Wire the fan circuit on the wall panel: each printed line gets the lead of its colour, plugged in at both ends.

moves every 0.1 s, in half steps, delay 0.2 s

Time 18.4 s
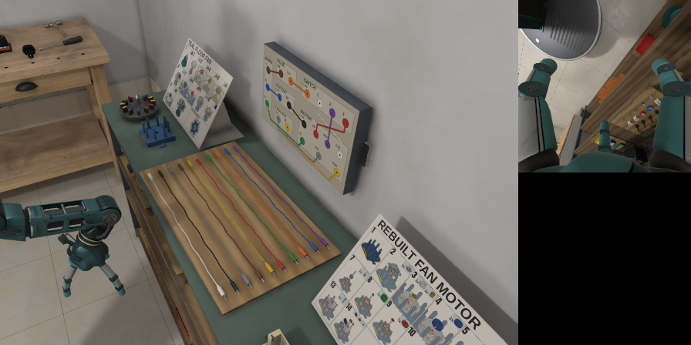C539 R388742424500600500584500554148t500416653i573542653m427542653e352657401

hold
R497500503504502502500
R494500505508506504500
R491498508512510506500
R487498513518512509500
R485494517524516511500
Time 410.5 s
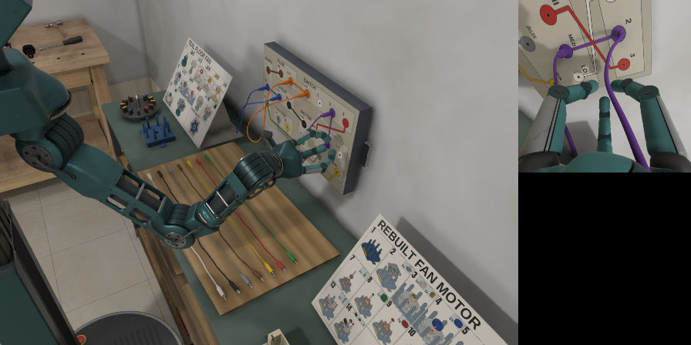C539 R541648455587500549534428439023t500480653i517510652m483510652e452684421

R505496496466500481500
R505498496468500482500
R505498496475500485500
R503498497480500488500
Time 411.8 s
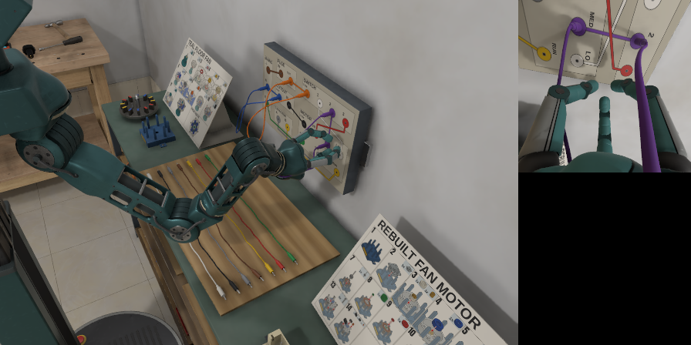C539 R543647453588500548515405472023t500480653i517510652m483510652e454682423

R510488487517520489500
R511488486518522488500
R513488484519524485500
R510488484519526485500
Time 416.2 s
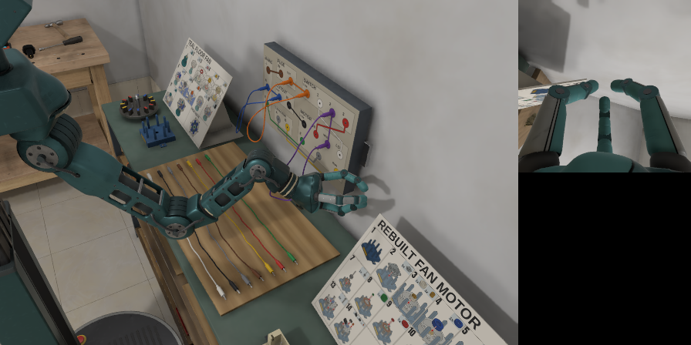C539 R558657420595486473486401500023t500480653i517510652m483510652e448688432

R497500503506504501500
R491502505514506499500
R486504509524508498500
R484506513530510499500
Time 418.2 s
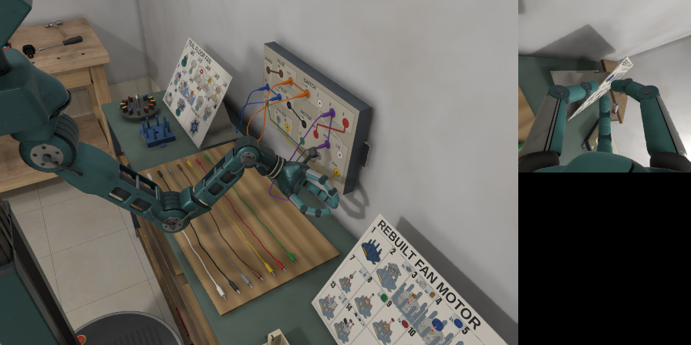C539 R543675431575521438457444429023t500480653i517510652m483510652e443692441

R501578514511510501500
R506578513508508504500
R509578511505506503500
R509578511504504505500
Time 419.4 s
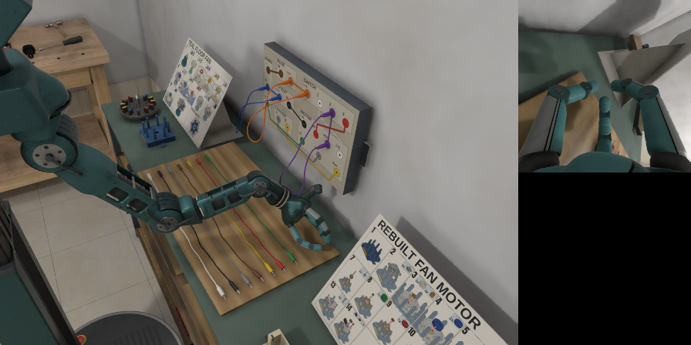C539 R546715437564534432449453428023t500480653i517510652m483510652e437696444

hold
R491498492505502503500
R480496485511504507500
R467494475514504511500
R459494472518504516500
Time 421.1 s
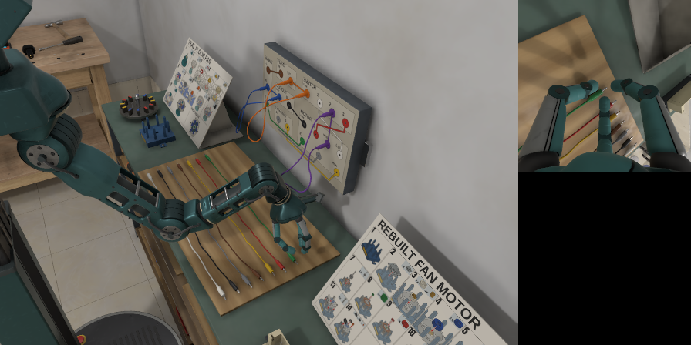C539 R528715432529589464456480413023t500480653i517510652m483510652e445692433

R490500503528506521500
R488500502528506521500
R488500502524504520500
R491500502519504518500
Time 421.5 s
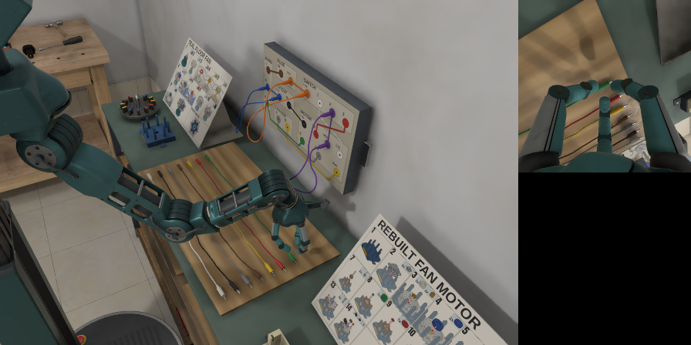C539 R525715433513598483455491411023t500480653i517510652m483510652e450687428

R494502502516504513500
R497500503512502508500
R497500500
R499500498501500502500
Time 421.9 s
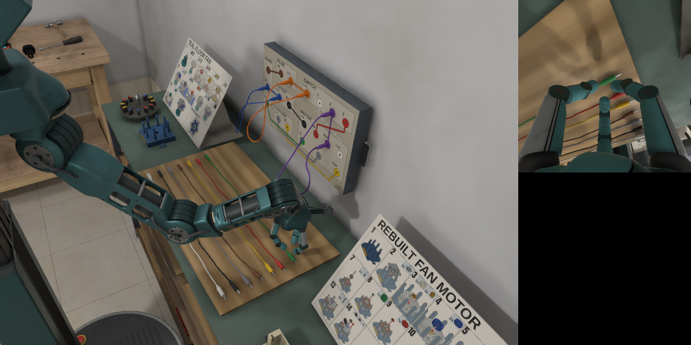C539 R523715434502600496453498412023t500480653i517510652m483510652e453684424

hold
hold
Rt500504500i509505500m503498500
hold
Ri509505500
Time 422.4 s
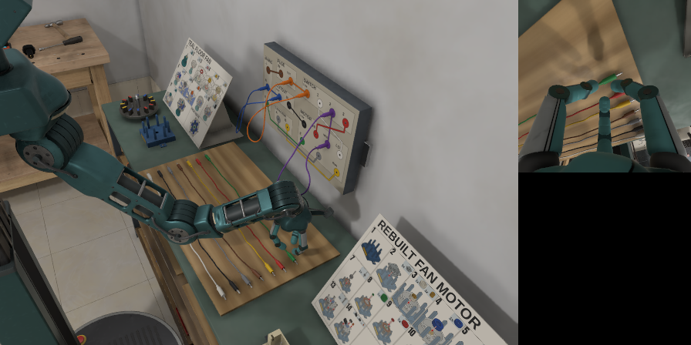C539 R523715434501600498453499412023t500480652i517510652m483510652e453683423

Ri510506500
Ri510506500
hold
hold
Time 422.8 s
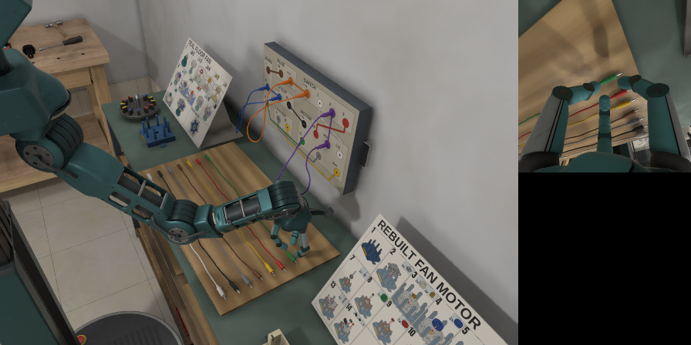C539 R523715434501600498453499412027t500484652i529517652m486508652e453683423

hold
hold
R498508501
R497518503
R497524503
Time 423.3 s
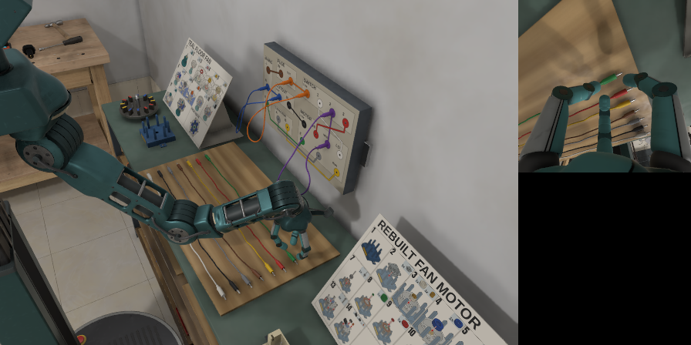C539 R523715434501600498453499412032t500484652i535520652m486508652e453683423

R498524501
R500522500
R500520500
R500518500
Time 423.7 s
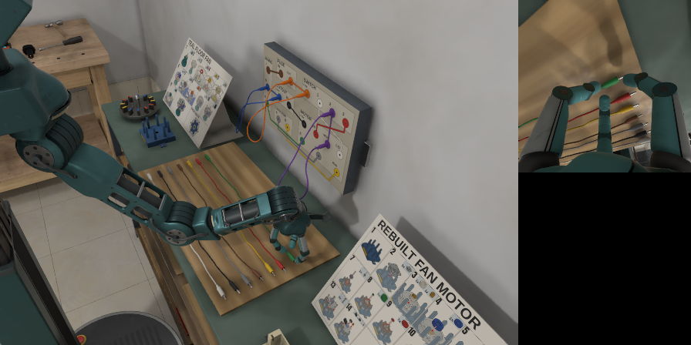C539 R522720434501600498453499412032t500484653i535520652m486508652e452685424

R500514500
hold
hold
hold
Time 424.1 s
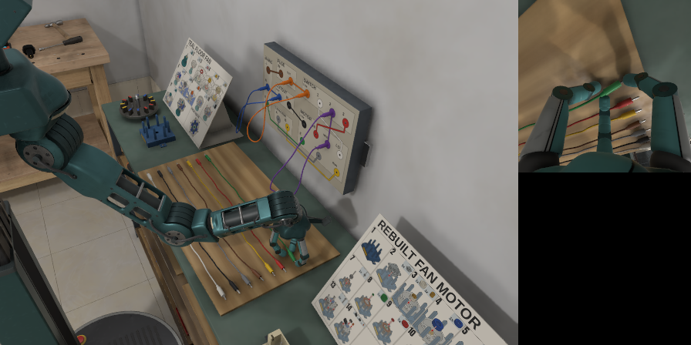C539 R522723434501600498453499412032t500484652i535520652m486508652e451686424

Rt500499500
hold
hold
Ri500500501m501499501
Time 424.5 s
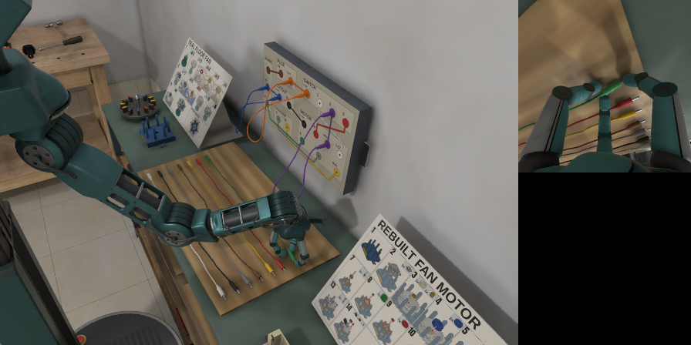C539 R522723434501600498453499412032t500484652i535520652m486508652e451686424

hold
hold
R500504500
Rt500501500m500500499
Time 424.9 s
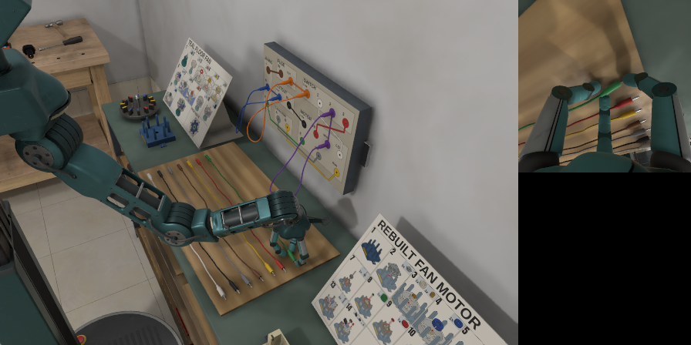C539 R522723434501600498453499412032t500484652i535520653m487508653e451686424

Ri500500499m499501499
Rm498501498
Ri500500498m499501499
Rt500499500i500500499m500500501
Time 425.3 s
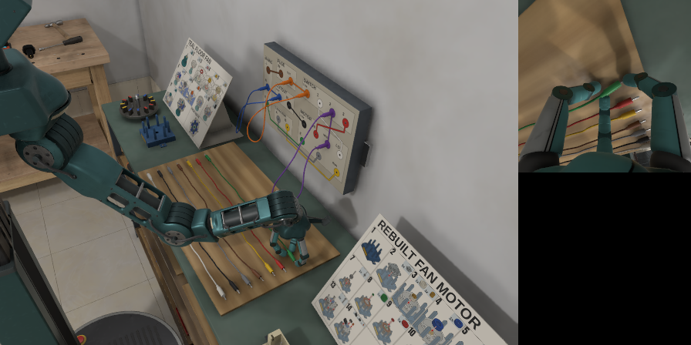C539 R522723434501600498453499412031t500484652i535520652m487508652e451686424

Rt500499501
Rt500498501i500500501
hold
Rt500498501
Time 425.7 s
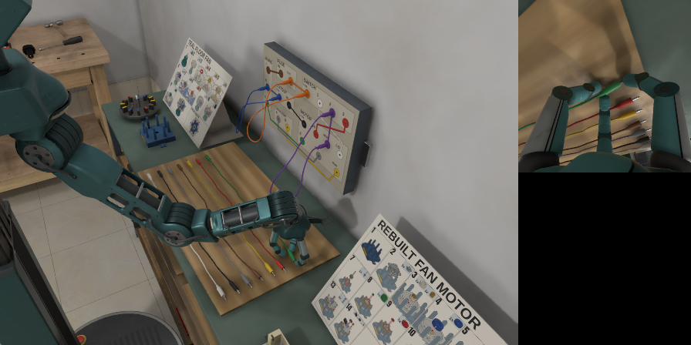C539 R522723434501600498453499412032t500484652i535520651m486508652e451686424

hold
R500502500501500502500t500497501
R500502500507500505500m499501500
R500500500507500505500
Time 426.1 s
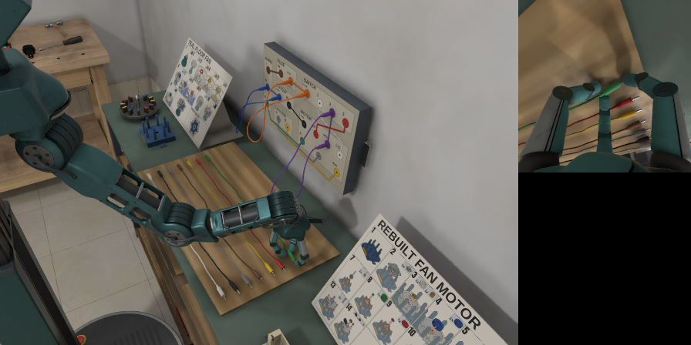C539 R522723434501600498453499412032t500484653i535520652m487508653e451686424

Rt500499501i500500501
Rt500502499
R500502500m501500500
Ri499500501
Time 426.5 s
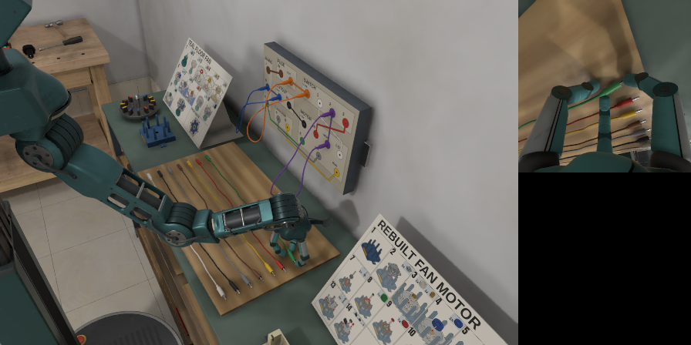C539 R522723434499600501453501412034t500482654i535520652m486508653e452685423

hold
hold
Rt500508500m507496500
Ri501500500
Ri501501499
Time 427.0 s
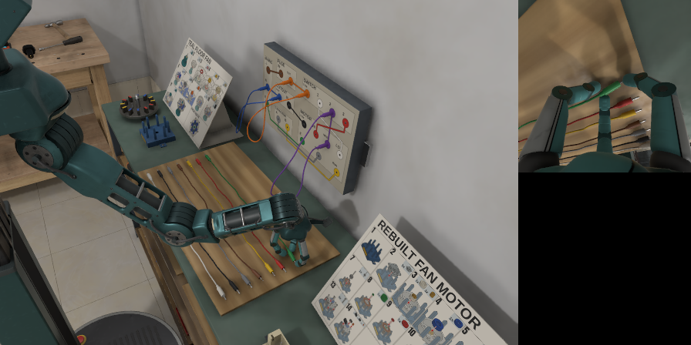C539 R522723434499600501453501412032t500484652i535520653m486508653e452685423

Rt500505500m505497499
Rt500507498m507496497
Rt500508497m509495495
Rt500509496i499499500m511494494
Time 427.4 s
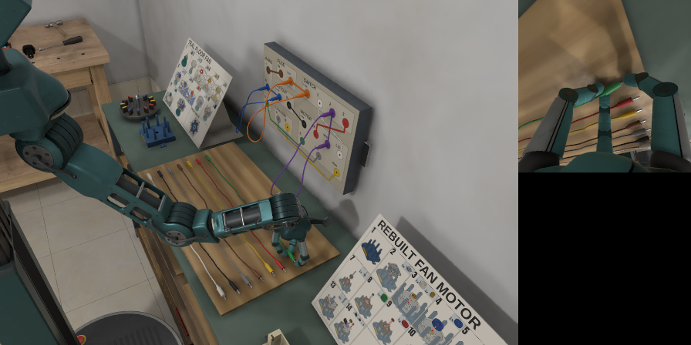C539 R522723434499600501453501412025t500490653i536521652m490506654e452685423

Rt500503498i498499501m507496496
Rt500499499i497498501m502499499
Rt500499500i496498502m500500499
Rt500499500i496498501m499500500
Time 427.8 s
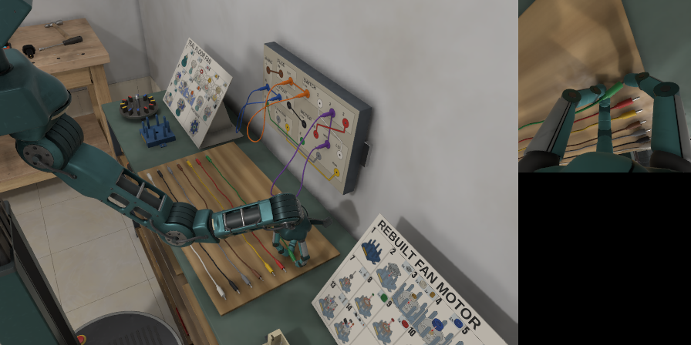C539 R522723434499600501453501412020t500494652i536521652m494504652e452685423

hold
Ri497498499
R498502501500500500500i498499498
R497500503488500492500i499499497
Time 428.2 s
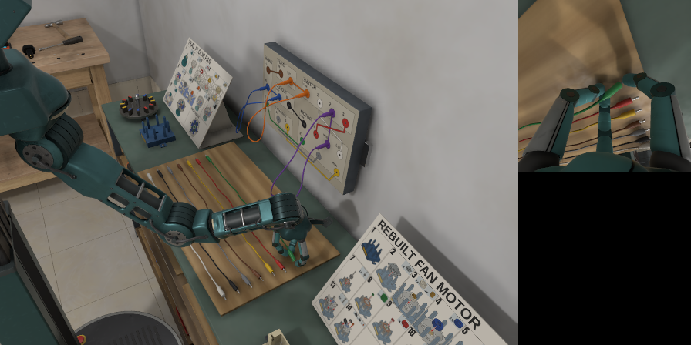C539 R522723434499600501453501412022t500492652i534520653m492505653e452685423

R495496504477500485500i500500497
R498494504483500488500i502501499
Ri502501501
Ri502501502
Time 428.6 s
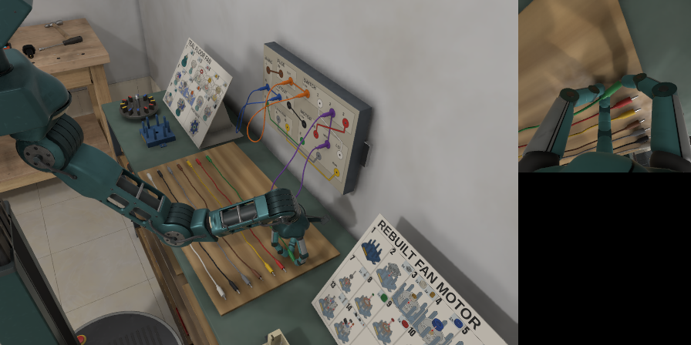C539 R522723434505600493453496412020t500492652i533519651m492505653e449688425

hold
hold
hold
R498500501499500498500
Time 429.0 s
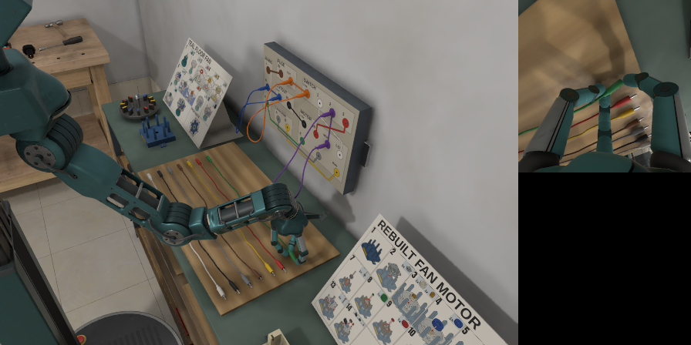C539 R522722434506599490453494412022t500492652i535520652m492504653e449688426

R498500501491500495500t500504500i496498500m504498500
R498498501479500486500
R498496504471500480500i496498500
R497496505467500478500i496498500
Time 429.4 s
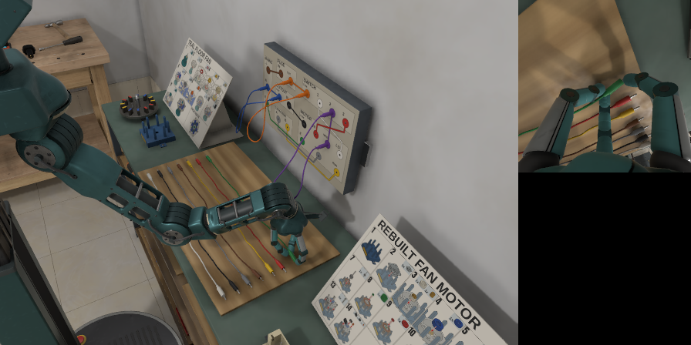C539 R522722434508599487453493412021t500492652i535520652m493504653e448689427

R498496504467500478500i496498500
R500496503467500478500i496498500
R498496501467500478500i496498500
R497498503467500478500i496498501
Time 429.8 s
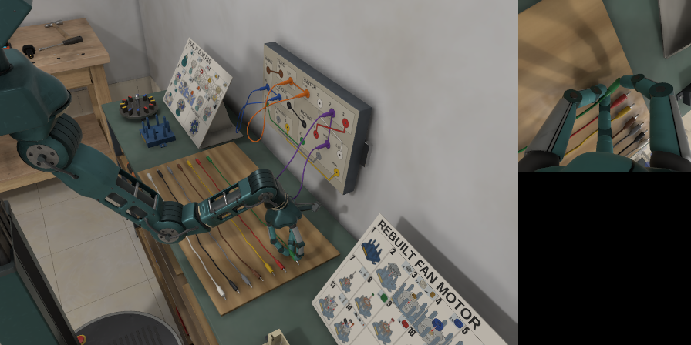C539 R522721434522591466451480415015t500494653i530517652m494503654e442694433

R497498503467500478500i496498501
R498498504467500478500i496498500
R500500503467500478500i495497500
R498502501467500478500i495497500
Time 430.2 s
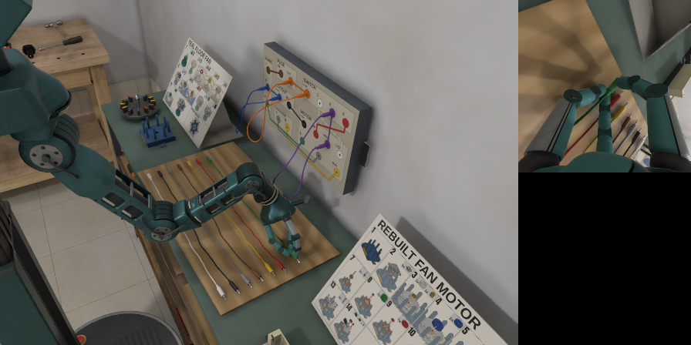C539 R522720434534576445447468422012t500494653i526515653m494504654e435699438

R498500501473500483500i495497500
Ri495497500
Ri494497499
R502502499500500500500i497498499
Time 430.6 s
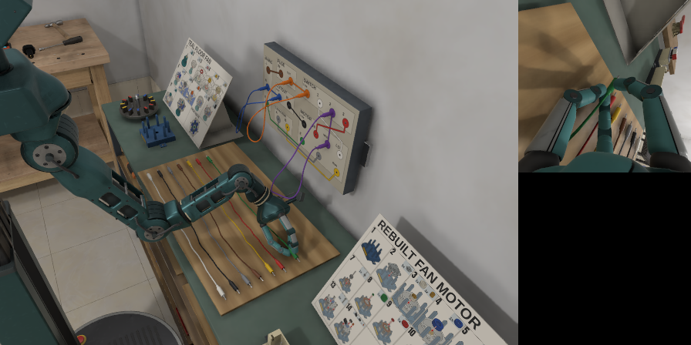C539 R522720433544556430441459430008t500494653i521512653m493504654e428702441

Rt500506497i494497497m509495495
R500500500t500510495i490494495m514492492
Rt500512493i486492492m518490488
Rm516491489
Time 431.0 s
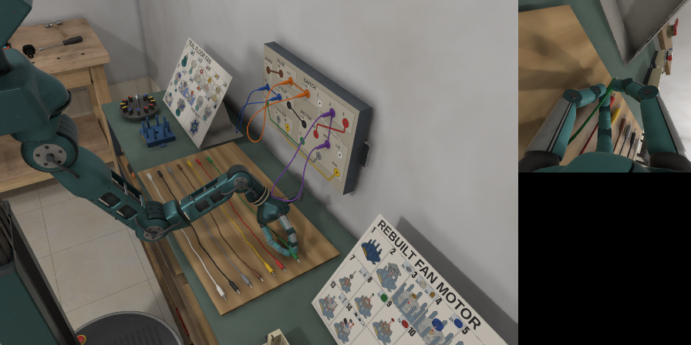C539 R523720433544555429441458431006t500494653i518510653m493504654e428702442

R499496498m517490489
R496488498i488493494
R493478495m517490489
R491470495
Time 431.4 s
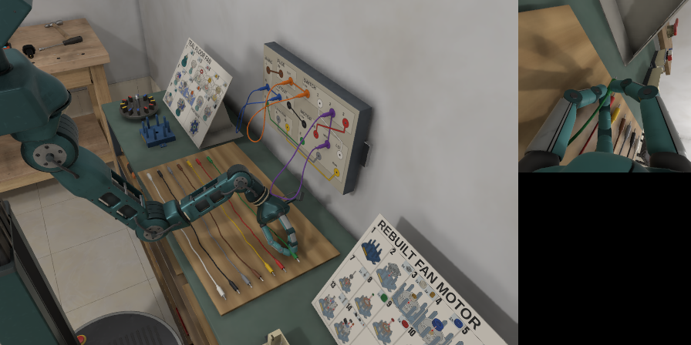C539 R522719433544555429441458431004t500495652i516509652m493504654e428702442

R493472495
R496486498
hold
hold
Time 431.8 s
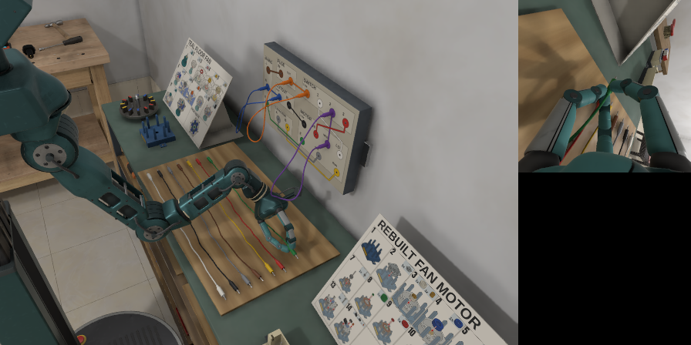C539 R521714433544555429441458431004t500495652i516509652m493504654e428702441

hold
hold
hold
hold
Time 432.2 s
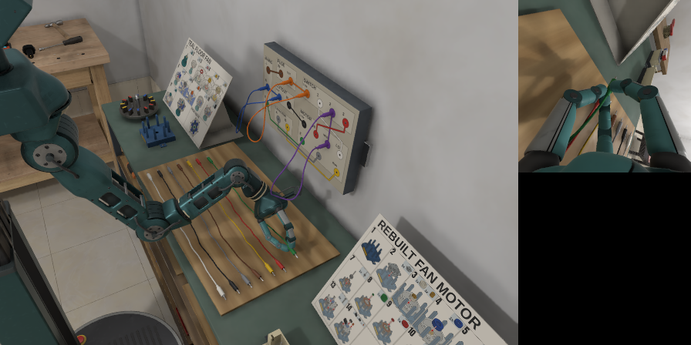C539 R521714432544555429441458431004t500495652i516509652m493504654e428702441

R498500501
R489498512504496499500
R476496525507490497500
R468498536513484494500
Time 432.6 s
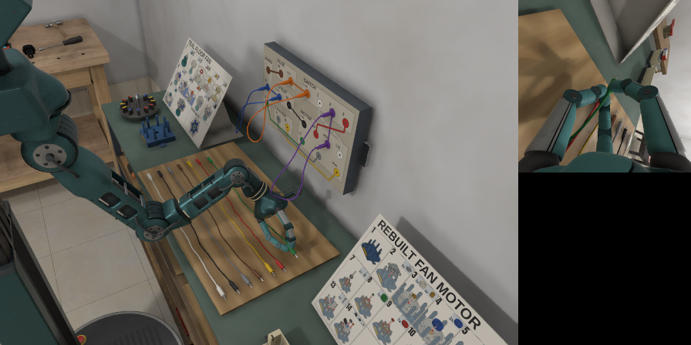C539 R521714433544555429441458431004t500495652i516509652m493504654e428702441

R465500546518480493500
R466498553519476492500
R468498556522472492500
R470496555524472491500
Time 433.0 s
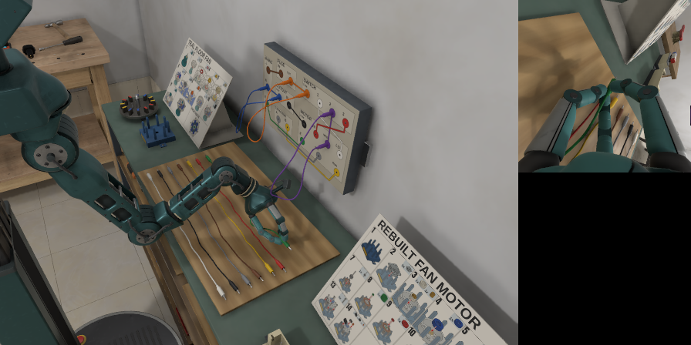C539 R515713440553559439447467422004t500495652i516509652m493504654e421705440

R470494552525472490500
R472488551525470490500
R475484549524470491500
R479480548524472491500
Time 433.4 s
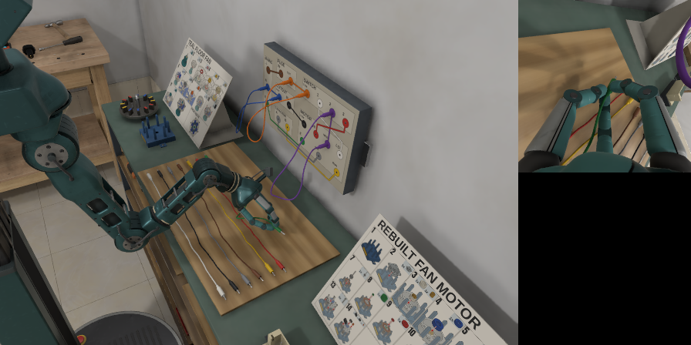C539 R509713453568563462463484409004t500495652i516509652m493504654e412709437

R482478545524472491500
R484470541525470490500
R486466537525470490500
R491462536524470491500
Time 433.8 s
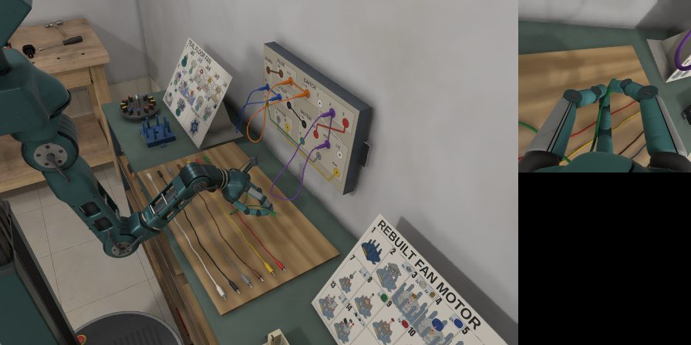C539 R505709464578562488483503402004t500495652i516509652m493504654e406711434

R495460535524470491500
R498456532525470490500
R500456531525472490500
R502454532524472491500
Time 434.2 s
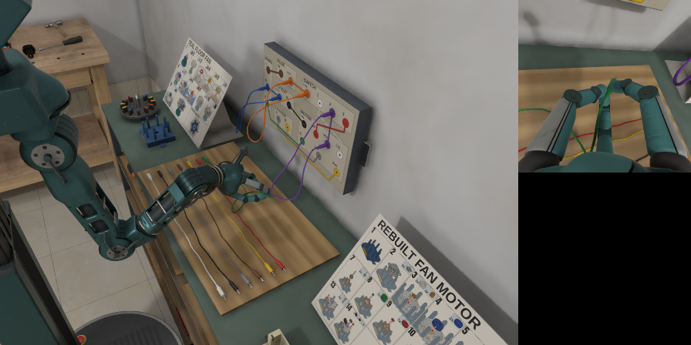C539 R503701472582555516505520402004t500495652i516509652m493504654e405711432

R508454532524470491500
R512454534524470491500
R516456536524470491500
R523456538525470490500
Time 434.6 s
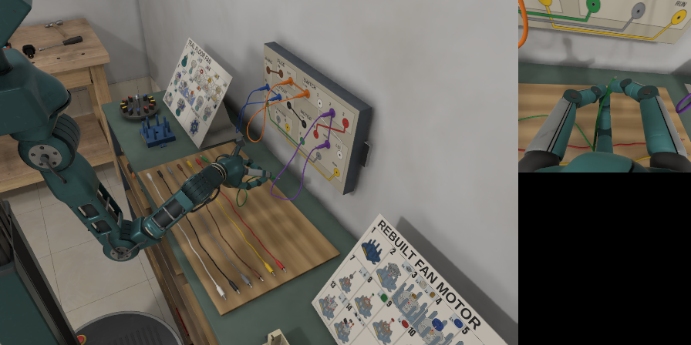C539 R504690480579544542527536411004t500495652i516509652m493504654e410710431

R530460540525472490500i488493494
R534468539522474492500
R536476538518478493500
R535486531513484494500
